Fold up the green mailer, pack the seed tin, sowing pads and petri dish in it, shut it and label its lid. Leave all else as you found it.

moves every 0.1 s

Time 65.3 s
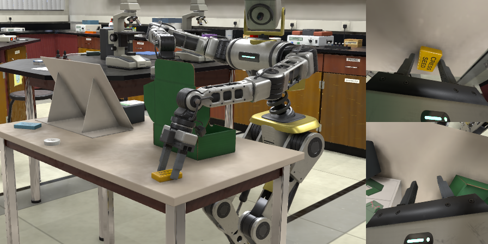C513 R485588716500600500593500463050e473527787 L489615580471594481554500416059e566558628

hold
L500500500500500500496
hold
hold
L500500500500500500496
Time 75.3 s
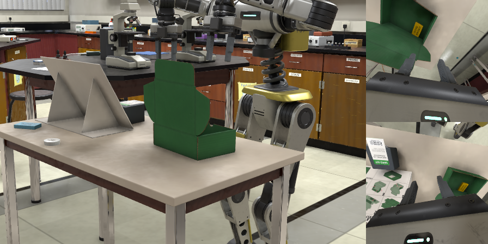C513 R485549722500600500591500458050e476488793 L526540634489598487579500438057e596506615

R500500501 L499500500 B493500455
B492500447
B491501440
L500500501 B491501434
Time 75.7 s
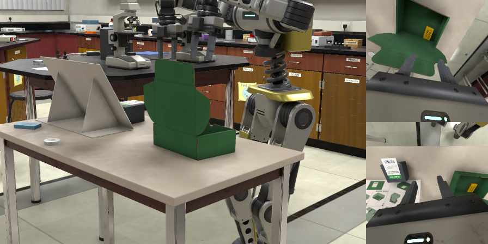C513 R485549740500600500583500444050e488488812 L512540646487598488568500427057e579506617

B490501429
L500500501 B489501424
R500500501 B489501421
B489501419
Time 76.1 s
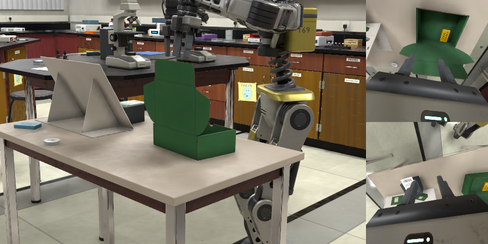C513 R491549765500600500568500427050e511488834 L496540668485598492550500413057e555506624

B489501419
B489500419
L500499500 B489500420
B489501423
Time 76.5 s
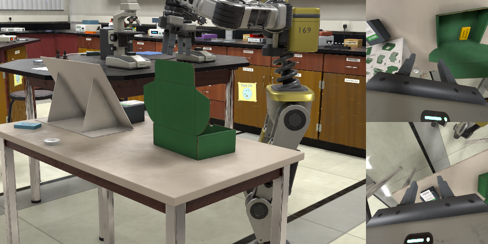C513 R504549790500600500549500413050e539488852 L485540694483599495527500404057e531506638

B489501426
B490501431
B491500436
B492500443
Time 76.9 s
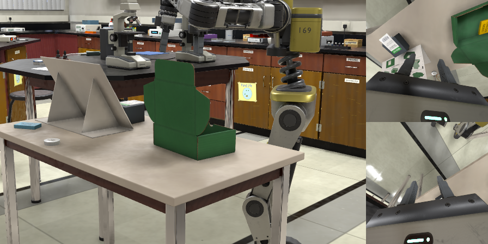C513 R517549806500600500531500405050e567488862 L481540716483598499509500400057e514506654

B493500450
L500500499 B494501458
R499500499 B495501466
B497500475
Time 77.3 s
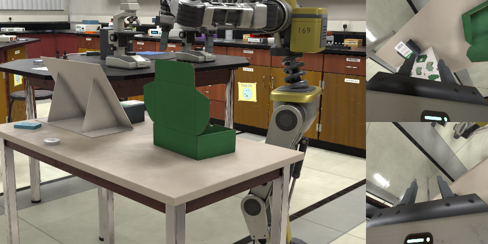C513 R531549817500600500516500401050e585488864 L481540734483598501493500400057e505506665

L500500499 B498500485
R499500499 L500500499 B500500494
B504500497
B513500496
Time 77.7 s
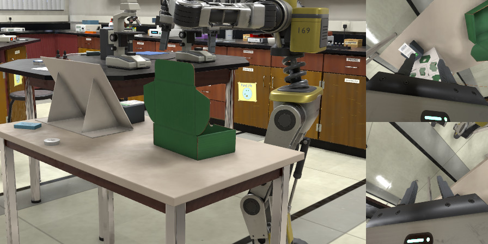C513 R533549819500600500513500401050e588488865 L481540737483598502490500400057e503506668

B523500492
R499501502 B532499489
B540499485
B548499482
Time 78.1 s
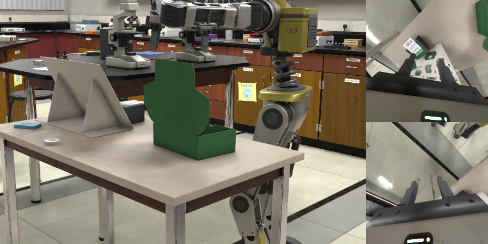C513 R524549828500600500510500401050e581488871 L469540747483598503487500401057e489506677

B555499480
B560499479
B564499477
B567499475
